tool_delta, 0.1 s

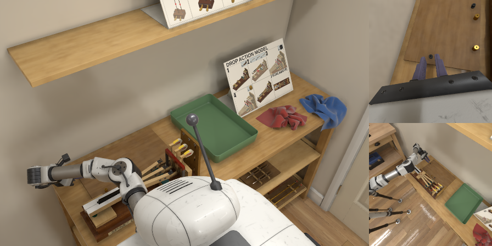R -435 1187 950, 40 69 60, 83 -1 -55, 22. Base. Camera 2093, 1 68 73, 100 -1 0

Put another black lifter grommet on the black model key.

R500500503
